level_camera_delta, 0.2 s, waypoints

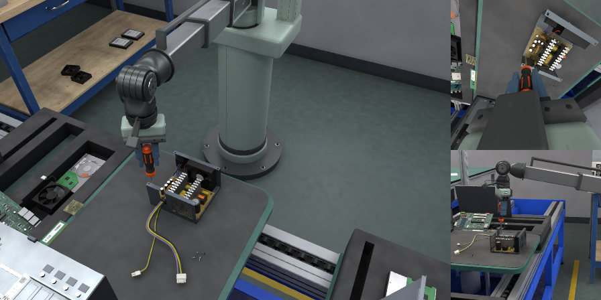R -192 668 620, -3 100 -6, 99 4 13, 27. Camera 855, 0 72 70, 100 1 0

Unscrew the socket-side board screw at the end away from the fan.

R500504500500520499473
